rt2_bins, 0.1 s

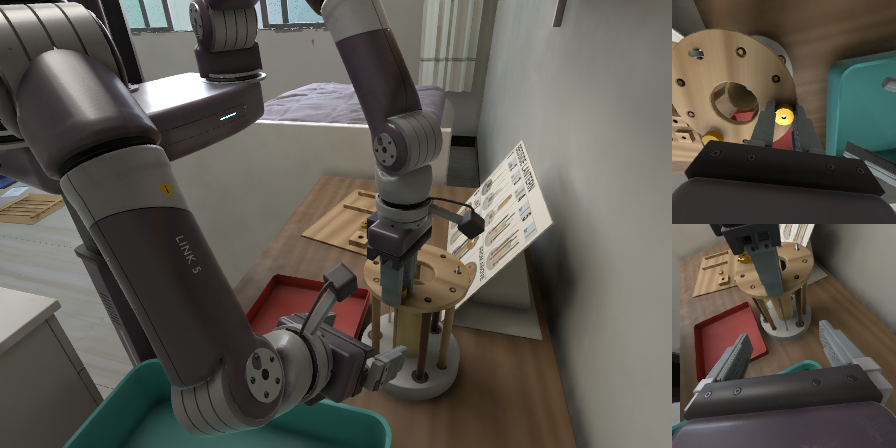R 508 -110 225, 5 82 -57, 100 -7 -1, 94. L 509 5 224, -1 0 -100, -11 -99 0, 26. Base. Camera 666 -402 598, -46 72 -52, 86 51 -4

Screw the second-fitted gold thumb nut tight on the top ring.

0 128 128 128 128 128 128 0 128 128 128 128 128 161 151 128 128 128
